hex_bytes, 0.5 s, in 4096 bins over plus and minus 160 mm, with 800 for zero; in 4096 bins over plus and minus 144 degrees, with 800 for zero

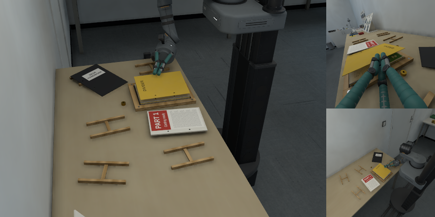R -28 750 1328, -23 14 -96, -83 -55 11, 5. Base. Camera 814, 0 58 82, 100 0 0

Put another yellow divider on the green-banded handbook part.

7FA7E081D800800800FF7800800800
